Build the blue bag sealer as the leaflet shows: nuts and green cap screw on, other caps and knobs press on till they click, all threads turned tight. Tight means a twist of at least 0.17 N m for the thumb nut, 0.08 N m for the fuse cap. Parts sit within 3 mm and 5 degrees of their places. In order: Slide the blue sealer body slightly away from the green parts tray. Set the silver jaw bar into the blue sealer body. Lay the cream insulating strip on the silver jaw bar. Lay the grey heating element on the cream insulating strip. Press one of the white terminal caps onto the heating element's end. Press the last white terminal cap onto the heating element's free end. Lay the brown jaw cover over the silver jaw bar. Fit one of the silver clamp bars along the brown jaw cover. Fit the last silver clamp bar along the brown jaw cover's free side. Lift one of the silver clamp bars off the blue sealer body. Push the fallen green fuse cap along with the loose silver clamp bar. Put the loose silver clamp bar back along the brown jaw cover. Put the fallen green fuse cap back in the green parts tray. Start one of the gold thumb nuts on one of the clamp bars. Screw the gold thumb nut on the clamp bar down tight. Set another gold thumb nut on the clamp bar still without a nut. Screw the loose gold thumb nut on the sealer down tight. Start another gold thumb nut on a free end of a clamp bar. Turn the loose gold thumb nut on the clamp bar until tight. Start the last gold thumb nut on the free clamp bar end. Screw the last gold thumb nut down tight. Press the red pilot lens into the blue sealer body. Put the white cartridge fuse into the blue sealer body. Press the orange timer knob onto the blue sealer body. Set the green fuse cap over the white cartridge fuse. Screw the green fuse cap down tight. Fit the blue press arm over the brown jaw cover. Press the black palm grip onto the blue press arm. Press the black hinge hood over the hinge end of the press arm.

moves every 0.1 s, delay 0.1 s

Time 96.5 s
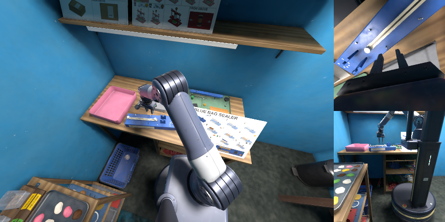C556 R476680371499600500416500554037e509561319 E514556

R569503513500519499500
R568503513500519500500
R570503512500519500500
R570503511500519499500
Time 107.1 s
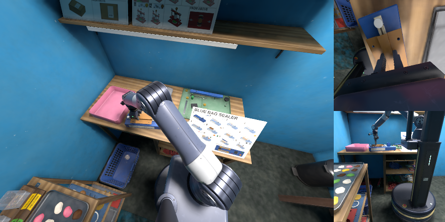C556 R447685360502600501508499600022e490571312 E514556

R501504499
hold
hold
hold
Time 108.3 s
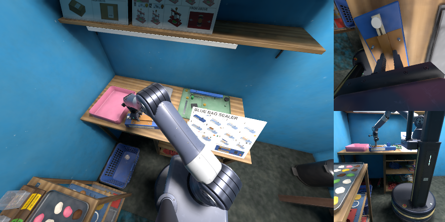C556 R447690360501600500509499600022e489574313 E514556

hold
hold
hold
R501492500500499500500
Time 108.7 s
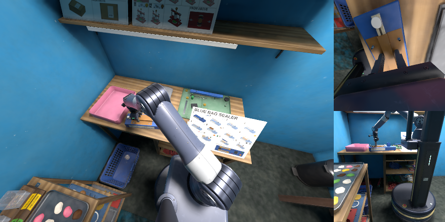C556 R447690360502600500509499600032e488574313 E514556

R503479501
R514473505500494500500
R531478511500486500500
R548488517500480500500
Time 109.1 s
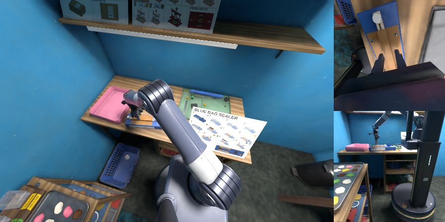C556 R453681362502600500498500600032e494567313 E514556

R558499521500476500500
R563505523500474500500
R563507523500474500500
R563506523500474500500
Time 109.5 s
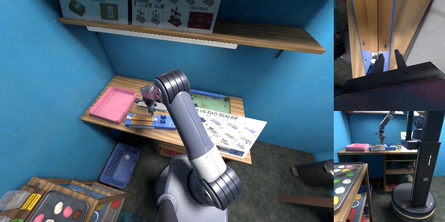C556 R479682371501600501462500592032e507563319 E514556

R563506523500473500500
R563506523500473500500
R563506523500474500500
R562506522500475499500
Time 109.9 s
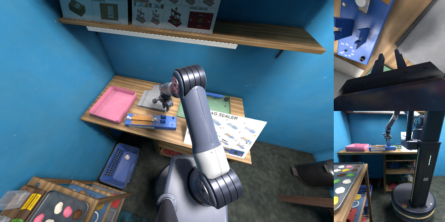C556 R506685382500600500429500571032e522564326 E514556

R560506521500475499500
R554506519500477500500
R548505517501480500500
R541505514501483499500
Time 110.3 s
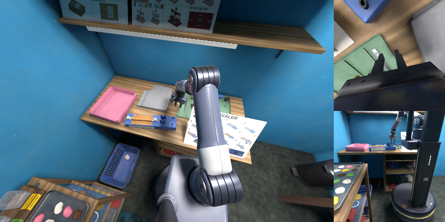C556 R529688390499600500410499543032e536568332 E514556

R533505512500485499500
R524507508500489500500
R515508504500494500500
R508506501
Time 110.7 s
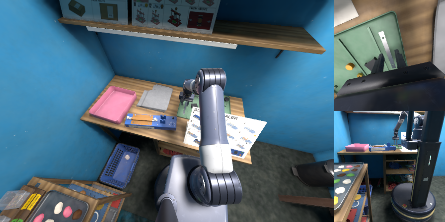C556 R540692394500600500404500527032e542573334 E514556

R503503500
hold
hold
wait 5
R502509499500500500490
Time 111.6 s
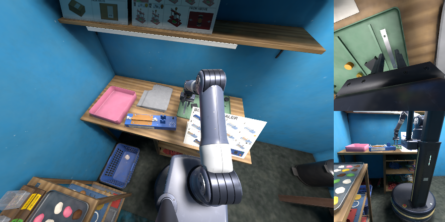C556 R541692394500600500404500527032e542574335 E514556

R502519499
R502523499
R502521500
R501516499
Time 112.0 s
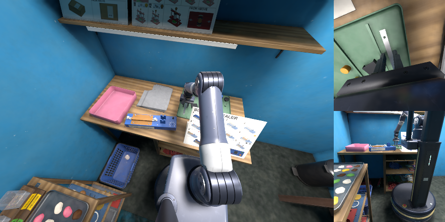C556 R542700394500600500404500527022e543580338 E514556

R500511499
R500505499
hold
hold
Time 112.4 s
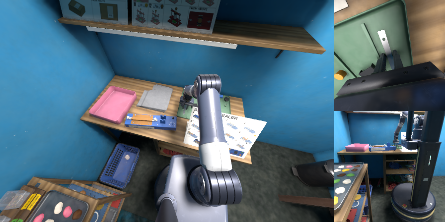C556 R542704395500600500404500527022e542582338 E514556

R501500499500500500478
hold
hold
hold
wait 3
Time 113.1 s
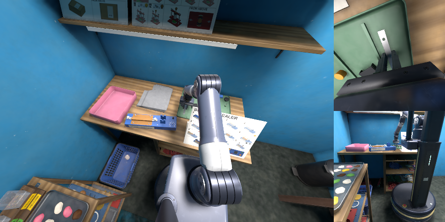C556 R542704395500600500404500527015e543582339 E514556

hold
R497487499501502500500
R491476500501505500500
R475474502500511500500
R458481502500518501500
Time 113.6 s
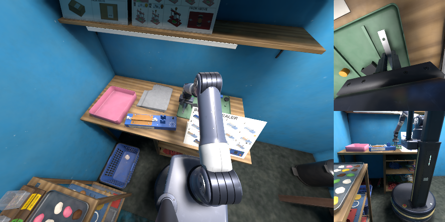C556 R536697395500600500406500535015e539577336 E514556

R446486499500522500500
R440488493500525500500
R437489487500526501500
R439489481500526501500
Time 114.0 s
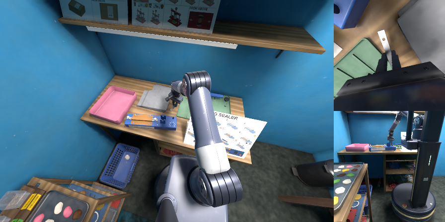C556 R512692393500600500425500566015e525575333 E514556

R440488477500526501500
R441488475500526501500
R442489474500526501500
R444490474500526500500
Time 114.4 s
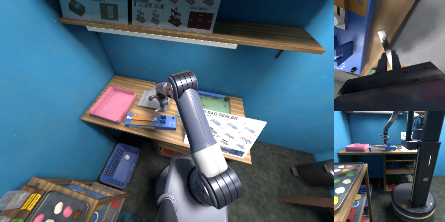C556 R486688383500600500455500589015e511571327 E514556

R445489474500525500500
R448489476500523501500
R454491478500521501500
R461493482500518500500
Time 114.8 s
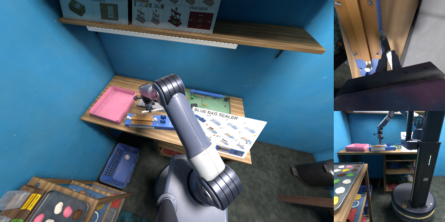C556 R465684374500600500485500599015e502571321 E514556

R468496485500515500500
R474498487500512501500
R483502491500508501500
R490504494500504500500
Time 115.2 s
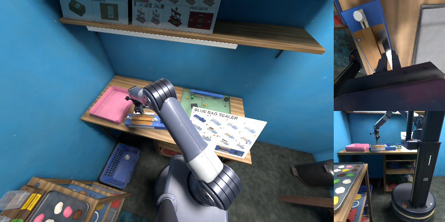C556 R451683368500600500507500600015e493572316 E514556

R496504497500502500500
hold
hold
hold
hold
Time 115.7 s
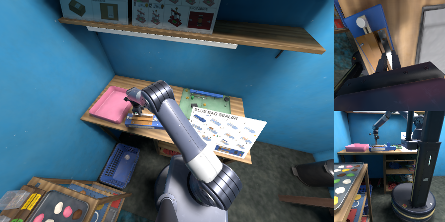C556 R450685368500600500509500600015e492574316 E514556

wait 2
R500500499
R500501499
R500502499
R500502500
R500503500
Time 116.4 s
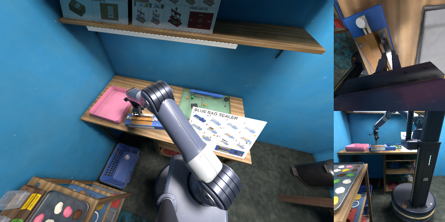C556 R450686368500600500509500600015e492574316 E514556

R501504499
hold
hold
hold
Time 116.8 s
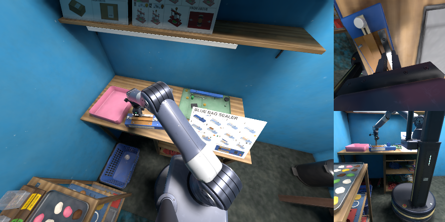C556 R450687368500600500509500600015e492575317 E514556

R501502500
R501506500
R500506499
R500504499
hold
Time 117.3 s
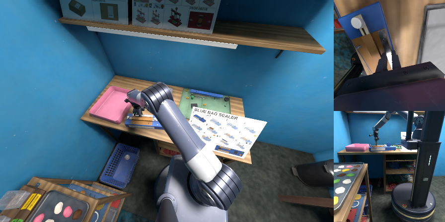C556 R450689368501600500509500600015e491577317 E514556

hold
hold
R501501499500500501510
R501501499500500501506
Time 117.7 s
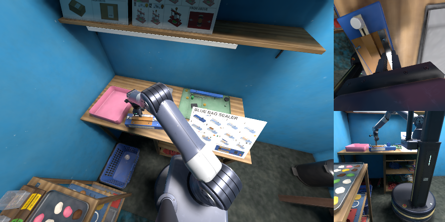C556 R450690368501600500509500600017e491577317 E514556

hold
hold
R501497499
R501487499
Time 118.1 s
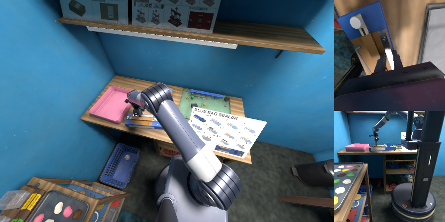C556 R450690368500600500509500600021e491577317 E514556

R502477500
R506472502
R512473503
R516478504
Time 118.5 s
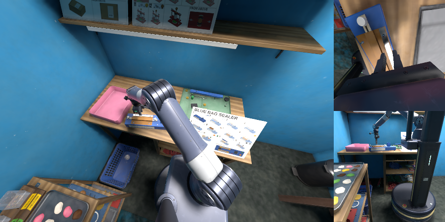C556 R452680369500600500509500600021e495570315 E514556

R517485505
R514491504
R510494502
hold
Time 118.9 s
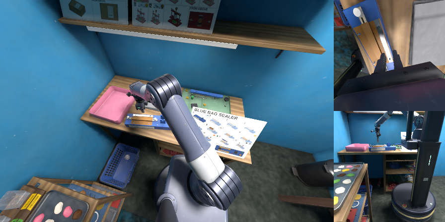C556 R458675371500600500509500600021e498566315 E514556

R502499500
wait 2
R501499499
R502499499
R503499499 B500502500
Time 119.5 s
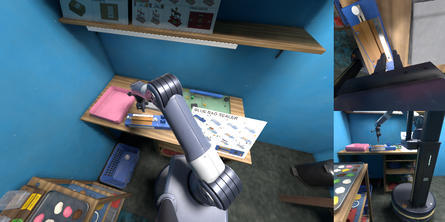C556 R459675371500600500509500600021e499566316 E514556

R504499498 B500504500
R505499497 B500505500
R507499497 B501506500
R508499497 B501508500
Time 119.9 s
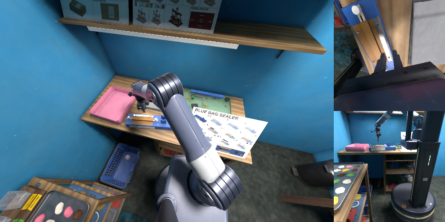C556 R460675370500600500509500600021e499564315 E514556

R509500497 B501510500
R510499496 B500511500
R512499496 B501511500
R513499495 B501512500
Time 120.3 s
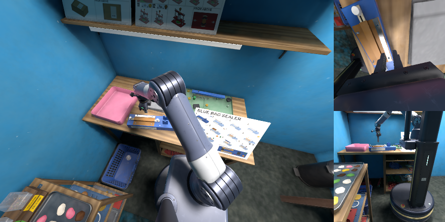C556 R464675369500600500509500600021e501562315 E514556

R514499495 B501513500
R514499495 B501514500
R514499495 B501515500
R515500494 B501516500
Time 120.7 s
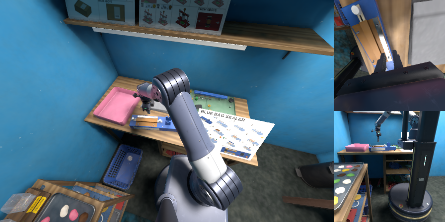C556 R470675367500600500509500600021e504559314 E514556

R516499494 B501516500
R516499495 B501516500
R517499494 B501517500
R517500494 B501517500
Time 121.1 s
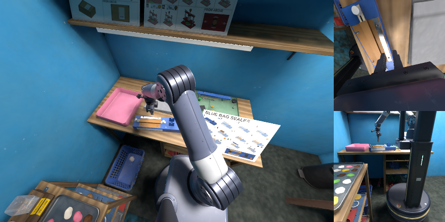C556 R476675365500600500509500600021e507556314 E514556

R516499494 B501517500
R517499494 B501517500
R516499494 B501516500
R516499495 B501516500
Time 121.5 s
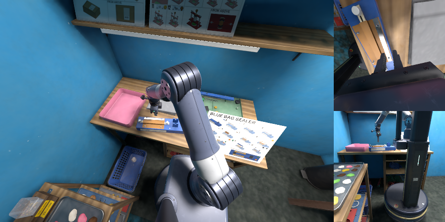C556 R483675362500600500509500600021e510553313 E514556

R516499495 B501515500
R514500495 B501515500
R514499495 B501514500
R513499495 B501513500
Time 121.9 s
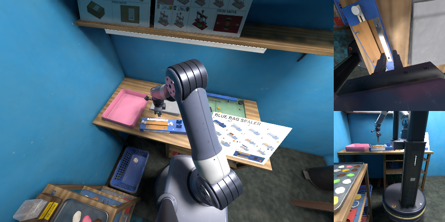C556 R489675360500600500509500600021e514551312 E514556

R512500495 B501512500
R511499496 B501511500
R510499497 B501510500
R509499497 B501508500
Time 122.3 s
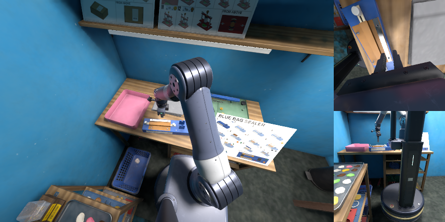C556 R494675359500600500509500600021e516549312 E514556

R508499497 B500507500
R506499497 B500506500
R504500497 B500505500
R503500498 B501503500
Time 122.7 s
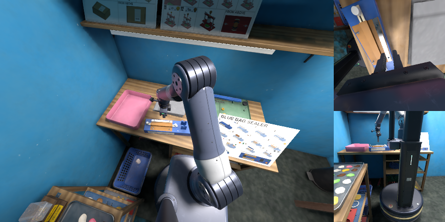C556 R497675358500600500509500600021e518549311 E514556

R503499499
hold
hold
hold
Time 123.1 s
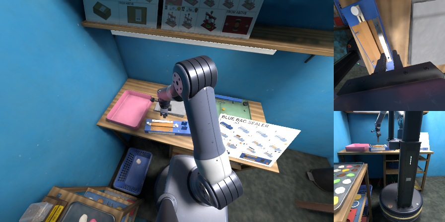C556 R497675358500600500509500600021e518549311 E514556

R508493503500497500479
R519488508500494499500
R533493515500490499500
R544502520500485498500
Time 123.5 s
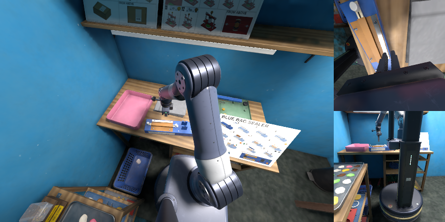C556 R503672360501600500502500600002e523547312 E514556

R553507525500482497500
R558508528501481497500
R560508528501481497500
R561508528501480497500
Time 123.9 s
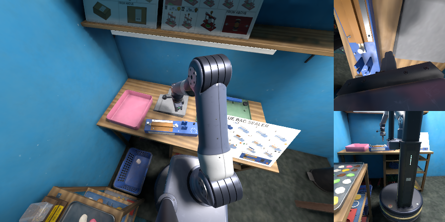C556 R525675371504600501476500597000e534552319 E514556

R560508528501480497500
R560508529502480497500
R559508529502480498500
R560508528502480498500
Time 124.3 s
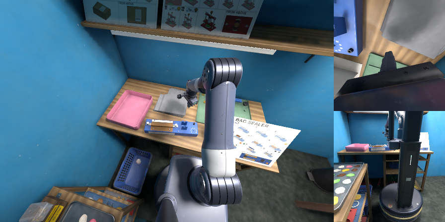C556 R551679384507600504449500586000e547559326 E514556

R560507528502479497500
R559507529502479497500
R558507529502480498500
R558507528503480498500
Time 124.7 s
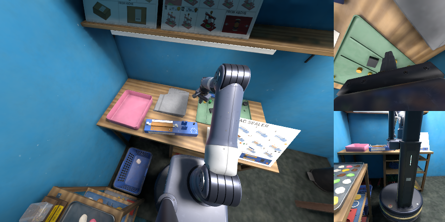C556 R576683396507599508425500566000e561569331 E514556

R556507527503481498500
R553507526502482498500
R547507523502484499500
R540506519502486499500
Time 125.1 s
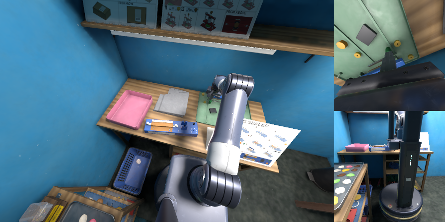C556 R600686408506599513410500543000e574584334 E514556

R533506515502488499500
R525506512502491499500
R516507508502494499500
R510508504501497499500
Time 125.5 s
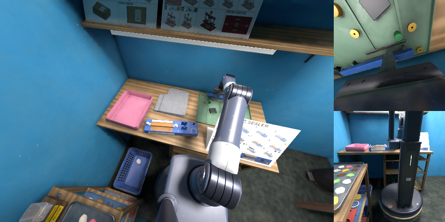C556 R613690415505599516404500528000e580597335 E514556

R504505502
hold
hold
hold
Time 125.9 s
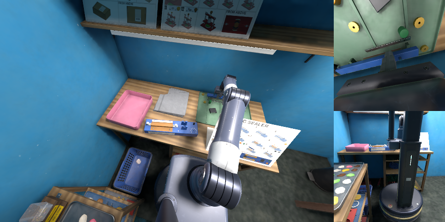C556 R615691416505599516404500527000e580599335 E514556

hold
hold
hold
R499500499
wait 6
R499507499
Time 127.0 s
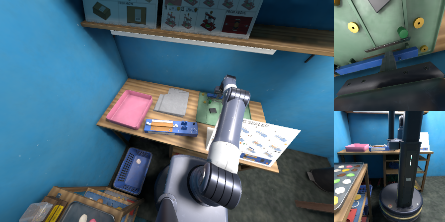C556 R614692416505598517404500527000e580599335 E514556

R499515500500499500500
R499519500
R500517500
R500514499
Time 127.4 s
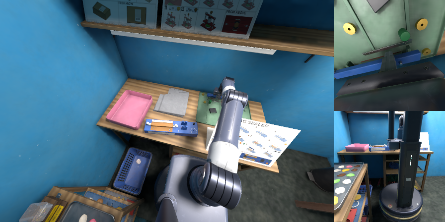C556 R614698416505599516403500526000e580605336 E514556

R500511499
hold
hold
hold
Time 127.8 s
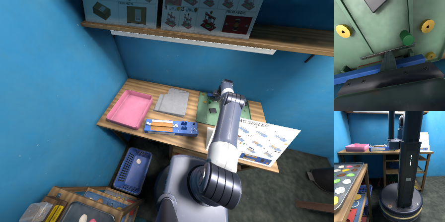C556 R614702416505599517403500526000e580608336 E514556

R499500498
R499500497
R499500496
R499500495500500501500
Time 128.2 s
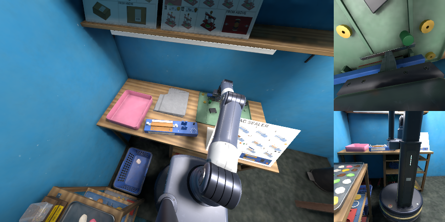C556 R614702416505598517403500526000e580607336 E514556

R498501494
R498501494
R499501494
R499501494
